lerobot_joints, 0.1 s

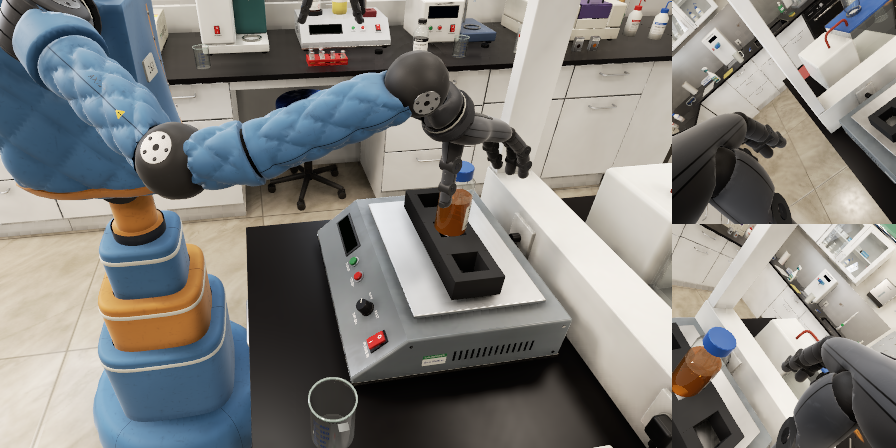R joints 56 51 -25 68 -109 67 152, 633 -476 1150, 21 0 -98, 90 40 19, 96, tips 17 -13 122, 29 106 123, 6 107 125, -18 107 121. L joints 104 14 -79 99 66 -98 81, 493 -8 1277, 0 0 -100, -100 0 0, 96, tips 17 13 122, 29 -106 123, 6 -107 125, -18 -107 121. Torso joints 486. Camera 328 -1026 1505, 14 79 -59, 99 -17 1
{"right_j1.pos": 56.0, "right_j2.pos": 50.8, "right_j3.pos": -24.6, "right_j4.pos": 68.1, "right_j5.pos": -109.1, "right_j6.pos": 66.7, "right_j7.pos": 152.0, "right_grip.pos": 100, "right_thumb_x.pos": 16.9, "right_thumb_y.pos": -12.7, "right_thumb_z.pos": 121.9, "right_index_x.pos": 29.1, "right_index_y.pos": 106.0, "right_index_z.pos": 123.5, "right_middle_x.pos": 5.6, "right_middle_y.pos": 107.0, "right_middle_z.pos": 124.6, "right_ring_x.pos": -18.0, "right_ring_y.pos": 106.8, "right_ring_z.pos": 121.1, "left_j1.pos": 103.7, "left_j2.pos": 13.6, "left_j3.pos": -78.6, "left_j4.pos": 98.5, "left_j5.pos": 66.5, "left_j6.pos": -98.2, "left_j7.pos": 80.8, "left_grip.pos": 100, "left_thumb_x.pos": 16.9, "left_thumb_y.pos": 12.6, "left_thumb_z.pos": 122.0, "left_index_x.pos": 29.1, "left_index_y.pos": -106.0, "left_index_z.pos": 123.5, "left_middle_x.pos": 5.6, "left_middle_y.pos": -106.9, "left_middle_z.pos": 124.6, "left_ring_x.pos": -18.0, "left_ring_y.pos": -107.0, "left_ring_z.pos": 121.0, "t1.pos": 485.9}

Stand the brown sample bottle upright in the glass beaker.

{"right_j1.pos": 60.1, "right_j2.pos": 43.6, "right_j3.pos": -23.4, "right_j4.pos": 63.2, "right_j5.pos": -115.1, "right_j6.pos": 71.6, "right_j7.pos": 151.4, "right_grip.pos": 100, "right_thumb_x.pos": 16.8, "right_thumb_y.pos": -12.7, "right_thumb_z.pos": 121.9, "right_index_x.pos": 29.1, "right_index_y.pos": 105.9, "right_index_z.pos": 123.5, "right_middle_x.pos": 5.6, "right_middle_y.pos": 107.0, "right_middle_z.pos": 124.6, "right_ring_x.pos": -18.0, "right_ring_y.pos": 106.8, "right_ring_z.pos": 121.1, "left_j1.pos": 103.7, "left_j2.pos": 13.6, "left_j3.pos": -78.5, "left_j4.pos": 98.5, "left_j5.pos": 66.5, "left_j6.pos": -98.3, "left_j7.pos": 80.8, "left_grip.pos": 100, "left_thumb_x.pos": 16.9, "left_thumb_y.pos": 12.6, "left_thumb_z.pos": 122.0, "left_index_x.pos": 29.1, "left_index_y.pos": -106.0, "left_index_z.pos": 123.5, "left_middle_x.pos": 5.6, "left_middle_y.pos": -106.9, "left_middle_z.pos": 124.6, "left_ring_x.pos": -18.0, "left_ring_y.pos": -107.0, "left_ring_z.pos": 121.0, "t1.pos": 485.8}
